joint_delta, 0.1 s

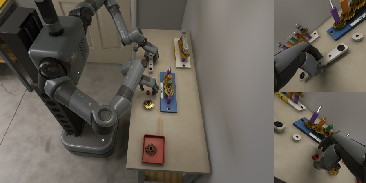R joints 72 48 -74 114 -136 77 -98, 487 -3 45, 0 0 -100, 100 6 0, 46, tips 17 16 123, 26 78 124, 6 78 124, -15 78 121. L joints 24 88 -54 136 26 -57 81, 484 255 27, 0 0 -100, -100 -7 0, 20, tips 17 -27 123, 25 -64 125, 6 -64 125, -14 -65 121. Torso joints 640. Base. Camera 504 -674 981, -7 57 -82, 99 12 0

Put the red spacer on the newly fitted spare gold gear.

R490490485489478492506493t500504500i500496500m500496500r500495500 L500501500501500500500485t503473490i499516494m500509496r498502500 B500500500
